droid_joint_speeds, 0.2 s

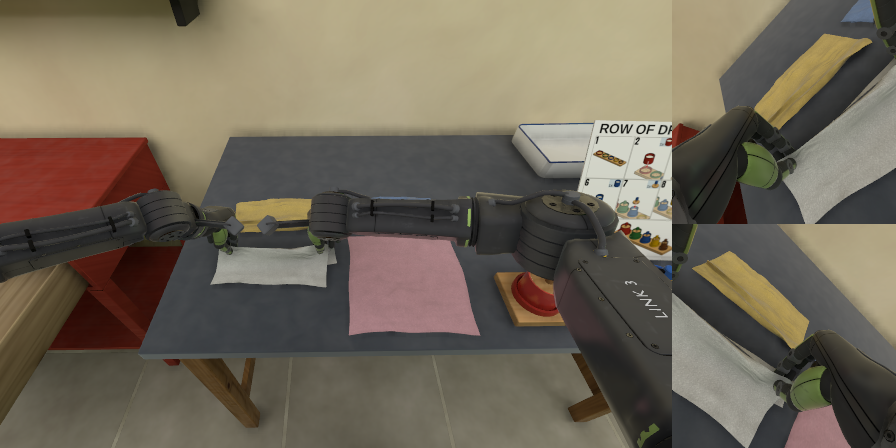R joints 79 12 -98 87 43 -68 79, 540 38 45, -1 1 -100, 99 13 -1, 1, tips 15 41 123, 22 55 126, 4 59 125, -12 50 122, -27 53 109. L joints 81 54 -100 101 49 -48 57, 542 236 44, 0 0 -100, -99 15 0, 0, tips 16 -38 123, 21 -52 126, 4 -51 125, -12 -47 122, -28 -49 109. Torso joints 404. Base. Head 0 46. Camera 104 2 574, 69 0 -72, 0 -100 0

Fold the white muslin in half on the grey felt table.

[-0.08, -0.09, -0.03, -0.36, -0.01, 0.22, -0.15, 1.00, 0.000, 0.000, 0.000, 0.000, 0.000, 0.000, 0.000, 0.000, 0.000, 0.000, 0.000, 0.000, 0.000, 0.000, 0.000, -0.01, -0.18, -0.12, -0.32, 0.02, 0.19, -0.02, 1.00, 0.000, 0.000, 0.000, 0.000, 0.000, 0.000, 0.000, 0.000, 0.000, 0.000, 0.000, 0.000, 0.000, 0.000, 0.000, 0.006, 0.000, 0.000, 0.00, 0.00, 0.00]
